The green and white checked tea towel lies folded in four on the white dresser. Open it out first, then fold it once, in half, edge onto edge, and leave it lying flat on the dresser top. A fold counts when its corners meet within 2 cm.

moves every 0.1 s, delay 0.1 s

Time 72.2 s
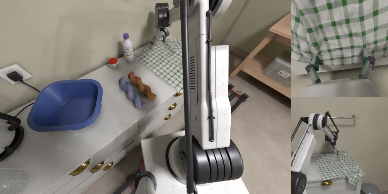C559 R525641456500600500422500438126e537527343

hold
hold
hold
hold
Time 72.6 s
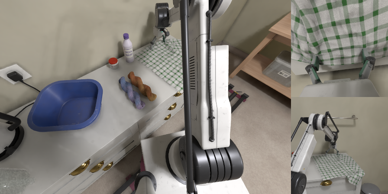C559 R525641456500600500422500438126e537527343

R500491501
R500479499500499500500
R502469490500492500500
R505466479500484500500
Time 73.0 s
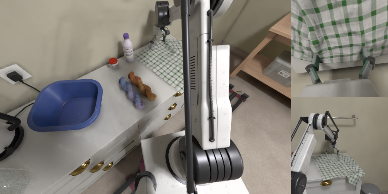C559 R525638456500600500422500437126e537526342

R509474466500474500500
R511484457500467500500
R511492450500462500500
R509496447500460500500
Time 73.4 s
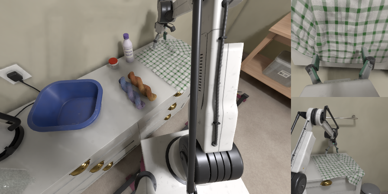C559 R527630446500600500442500418126e538517333

R505498444499459500500
R501500443499459500500
R495502441499459500500
R491503441500459500500
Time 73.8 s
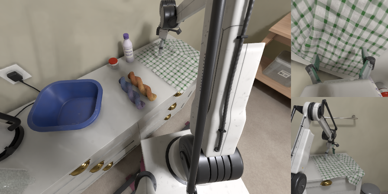C559 R529630428500600500483500401126e539507322

R489503440500459499500
R487503440500459499500
R487504440499459499500
R487504441499459500500
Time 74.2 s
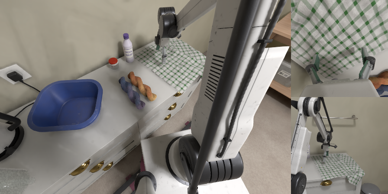C559 R525631410500600501528501404126e539499310

R489506448499462500500
R491508457499467500500
R494515470499478500500
R496522481
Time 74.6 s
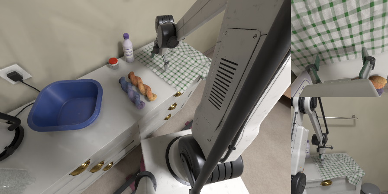C559 R522633394500600501563500422126e538495301

R498526490
R499525496
R500518499
R500510500
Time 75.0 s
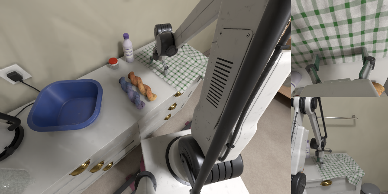C559 R521640390500600500568500427126e537496303

hold
hold
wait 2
R507502508
R515502517
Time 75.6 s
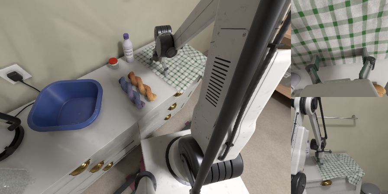C559 R521641390500600500568500427126e537497305

R525502529500501500500
R533502537
R538502542500502500500
R541502545
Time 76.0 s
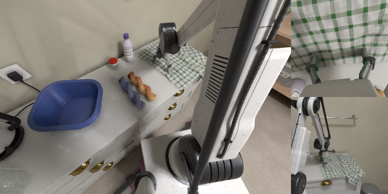C559 R529641399500600500568500426126e539498309

R542502545500502500500
R542502546
R543502545501502499500
R544502544501502499500
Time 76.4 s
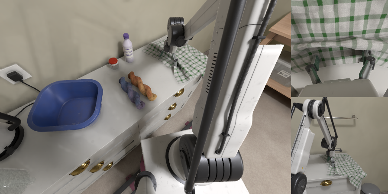C559 R541641412499600499566500425126e543503317

R546502542501503499500
R547502541
R548502540500502500500
R548502540500502500500
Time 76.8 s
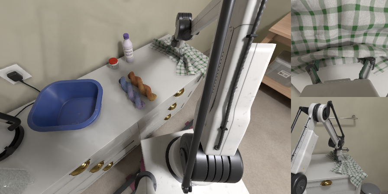C559 R555641425500600500564500424126e549508324

R548502539
R547502538501502499500
R541502533
R533502526
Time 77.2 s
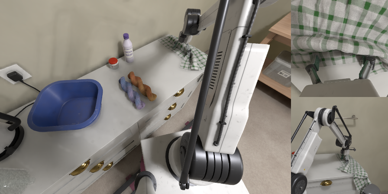C559 R569641437500600500563500422126e555515331

R521502517
R511502509500501500500
hold
R502502502
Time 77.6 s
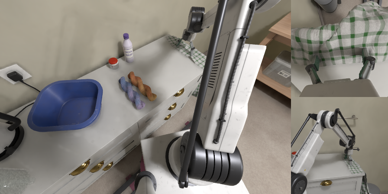C559 R576641442500600500562500422126e558519335

hold
hold
R501502501
hold
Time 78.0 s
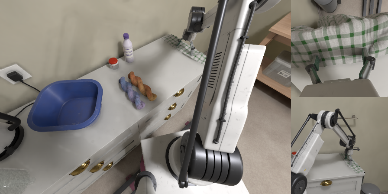C559 R576641442500600500562500422126e558519335

hold
hold
hold
hold
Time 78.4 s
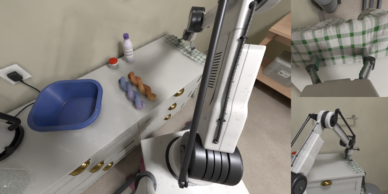C559 R576641442500600500562500422126e559519335

hold
hold
R492502494
R483502486
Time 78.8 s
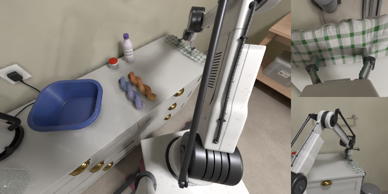C559 R576641442500600500562500422126e559519335

R471502477500501500500
R464502470
R459502466500502500500
R457502464
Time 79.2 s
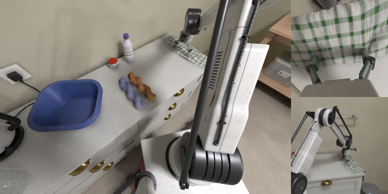C559 R568641436500600500562500421126e555515332

R457502464500502500500
R457502464
R456502464500502501500
R456502464
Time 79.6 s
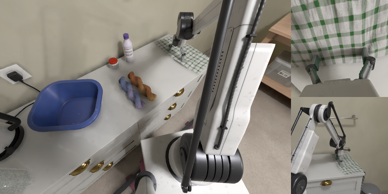C559 R555641425501600500560500420126e550509325

R455502464499502501500
R455502465
R455502465500502500500
R455502466500502500500
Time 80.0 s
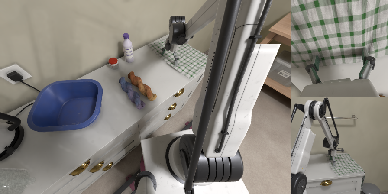C559 R541641414500600500559500419126e544504319

R455502465
R455502466499502501500
R455502465
R455502466500502501500
